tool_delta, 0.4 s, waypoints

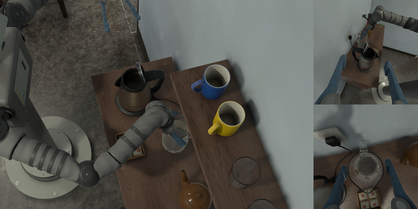R 175 1713 598, 41 91 9, 23 0 -97, 124. L -67 1504 979, 37 57 -73, -89 0 -45, 124. Camera 1903, 5 92 38, 100 -5 0

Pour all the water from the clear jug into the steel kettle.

R500500500500501501472 L500500500500501499500
